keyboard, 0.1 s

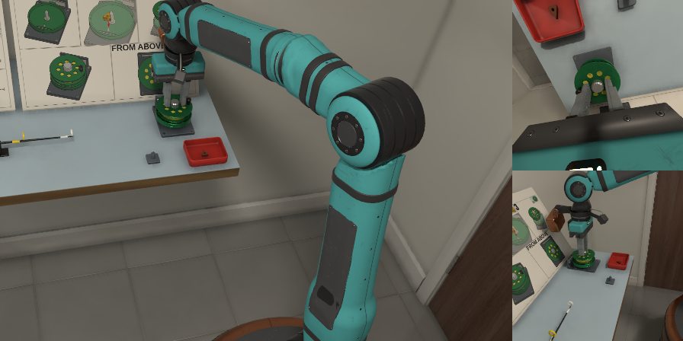R -32 964 1166, 0 100 0, -95 0 -32, 27. Camera 1030, 12 70 70, 99 -16 0

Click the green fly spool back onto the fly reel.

> r16
